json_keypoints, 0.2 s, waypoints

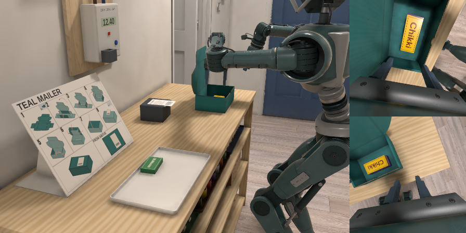R 403 -241 179, 34 0 -94, 0 -100 0, 40. L 482 -20 136, 1 -1 -100, -98 -18 0, 76. Base. Camera -172 1509 556, 47 -81 -34, -87 -50 0
{"right": {"points": [362.0, -241.2, 291.8, 402.5, -211.1, 178.8, 402.6, -271.3, 178.9]}, "left": {"points": [480.9, -18.8, 256.2, 434.6, -28.4, 135.9, 528.6, -10.9, 136.4]}, "base": [0.0, 0.0, 0.000]}

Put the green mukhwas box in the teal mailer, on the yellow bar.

{"right": {"points": [361.9, -241.2, 291.7, 402.4, -211.2, 178.7, 402.6, -271.4, 178.8]}, "left": {"points": [466.3, 38.5, 258.8, 420.0, 28.6, 138.7, 513.8, 46.7, 139.0]}, "base": [0.0, -0.3, 0.000]}
